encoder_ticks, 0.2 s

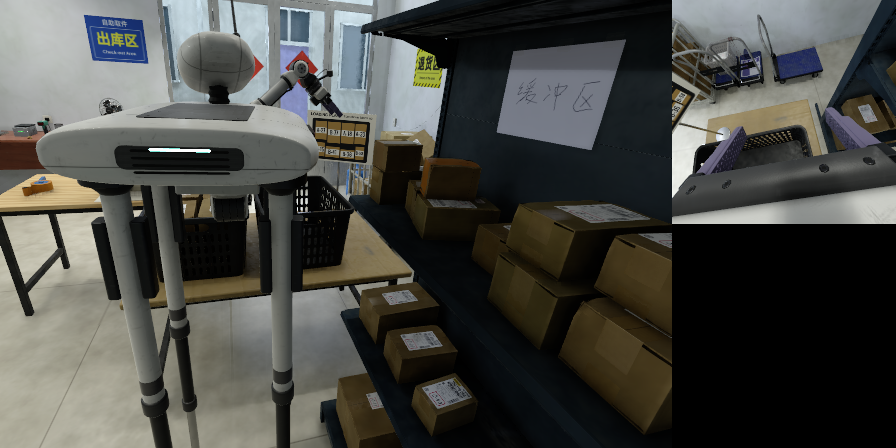R joints -6 113 54 65 72 87 9, 712 -393 758, 9 -70 -71, -99 -14 1, 110. Torso joints 676. Base. Camera -817 -141 901, 91 -17 -39, -16 -99 5
1984,3330,2664,2783,2867,3036,2150,110,676,0,0,2048

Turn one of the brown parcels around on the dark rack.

1984,3330,2664,2782,2867,3036,2150,110,676,-63,-6,2022
